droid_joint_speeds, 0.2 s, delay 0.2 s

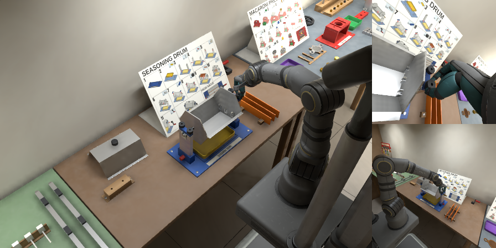R joints 72 -5 51 123 -1 24 9, 447 -134 190, -1 0 -100, 89 -46 -1, 9, tips 11 24 104, 13 53 105, 6 38 53. Torso joints 519. Base. Camera -169 741 1116, 50 -48 -72, -70 -72 -1

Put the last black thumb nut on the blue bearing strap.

[-1.03, 0.73, -0.48, -0.26, -1.16, 1.15, 1.73, 1.00, 0.008, 0.001, -0.001, 0.000, 0.000, 0.000, 0.000, 0.000, 0.000, -0.005, 0.000, 0.000, 0.00]
